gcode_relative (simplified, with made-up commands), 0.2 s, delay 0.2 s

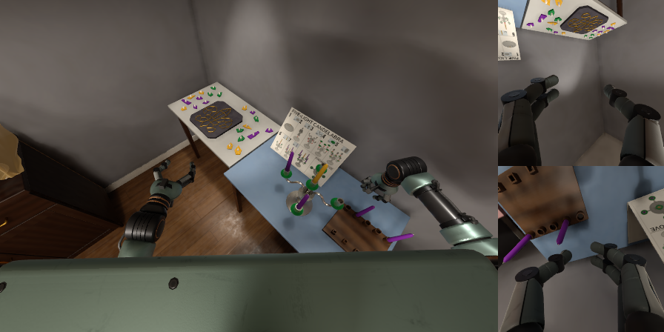R 399 -539 1014, 9 -20 -98, 91 41 0, 27, tips 0 -22 145, 12 22 146, -12 22 146. L 451 242 1176, 96 -8 -25, 13 98 17, 68, tips 0 43 146, 12 -41 147, -12 -42 147. Base. Camera 121 -3 1683, 54 -1 -84, -2 -100 0

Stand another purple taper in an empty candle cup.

T1 G91 G1 X-9.4 Y-9.0 Z-7.5 A-0.8 B-0.8 C-3.9 S27.4
T2 G91 G1 X0.0 Y0.0 Z0.0 A0.0 B0.0 C0.0 S67.8
